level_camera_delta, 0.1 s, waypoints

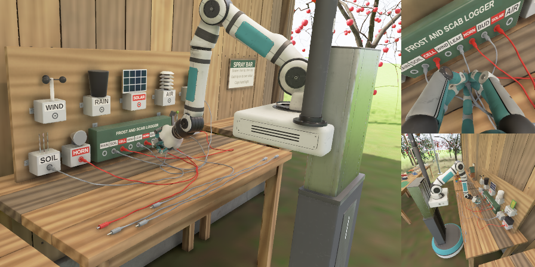R -154 428 1431, -56 56 62, 57 80 -21, 7, tips 0 -12 141, 9 -3 146, 7 8 143, -8 9 143, -12 -3 145. Base. Camera 514, 1 25 97, 100 -6 0

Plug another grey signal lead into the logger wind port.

R469509503500496507510t500518487i463512465m480474472r520474473l537511466 B500500500
